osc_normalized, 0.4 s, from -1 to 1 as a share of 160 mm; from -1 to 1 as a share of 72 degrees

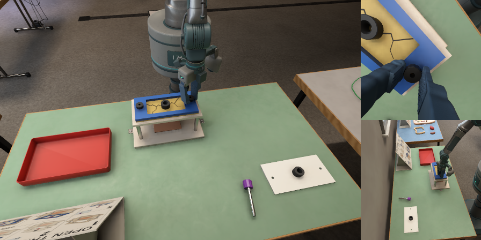R 509 21 160, 1 1 -100, -59 80 0, 28. Base. Camera 1069 -74 695, -64 5 -77, 7 100 1

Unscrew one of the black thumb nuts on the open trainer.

[-0.026, -0.066, 0.001, 0.000, 0.000, 0.668, 1.00, 0.000, 0.000, 0.000]
